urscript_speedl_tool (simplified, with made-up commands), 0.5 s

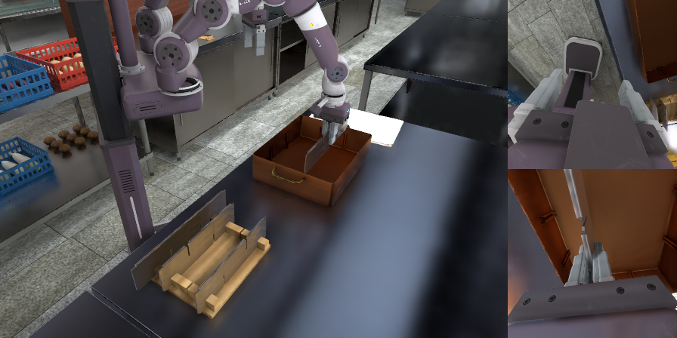R 238 555 959, 4 100 0, -84 3 55, 10. L 1 348 1217, 0 100 0, 38 0 -93, 94. Base. Camera 685, 0 57 82, 100 -1 0

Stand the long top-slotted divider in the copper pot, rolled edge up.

right: speedl(in_tool([-0.004, 0.001, 0.029, 0.01, 0.08, 0.00]), a=5)
right: rq_move(255)
left: speedl(in_tool([0.000, 0.000, 0.000, 0.00, 0.00, 0.00]), a=5)
left: rq_move(0)
set_base([0.000, 0.000, 0.000])
